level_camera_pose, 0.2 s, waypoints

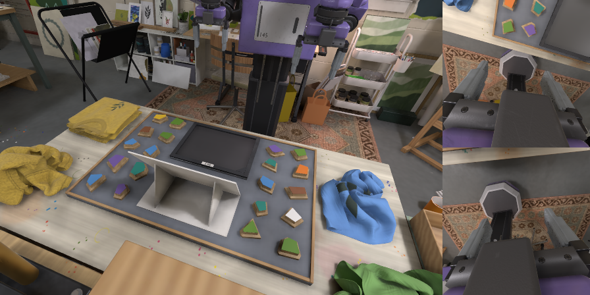R -29 271 868, 0 100 1, -97 0 23, 94. L 267 246 605, 0 100 0, -97 0 23, 94. Base. Camera 552, 3 67 74, 100 -4 0
R493568467500600501403500523094 L567562401500600500403500523094 B500500500

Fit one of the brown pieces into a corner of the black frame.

R492568466500600501403500523094 L566562400500600500403500523094 B540499483
